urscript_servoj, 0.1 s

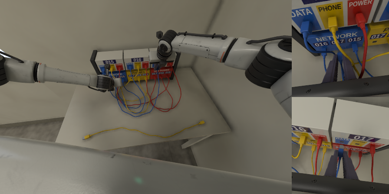R joints 92 5 -104 60 77 -57 46, 676 14 173, 49 13 -86, 27 -96 1, 15. L joints 89 45 -124 101 -150 56 -75, 594 298 66, 65 19 -73, 28 -96 0, 15. Torso joints 368. Base. Camera 142 10 577, 58 8 -81, 14 -99 0
servoj([1.6110, 0.0807, -1.8179, 1.0393, 1.3466, -0.9887, 0.8084]) # right
rq_move(225) # right
servoj([1.5521, 0.7871, -2.1666, 1.7601, -2.6254, 0.9792, -1.3006]) # left
rq_move(225) # left
set_torso([0.368])
set_base([0.000, 0.000, 0.0000])

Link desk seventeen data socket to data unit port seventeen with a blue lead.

servoj([1.6069, 0.0794, -1.8127, 1.0264, 1.3528, -0.9845, 0.7918]) # right
rq_move(237) # right
servoj([1.5513, 0.7847, -2.1664, 1.7516, -2.6214, 0.9737, -1.3043]) # left
rq_move(238) # left
set_base([0.000, 0.000, -0.0001])
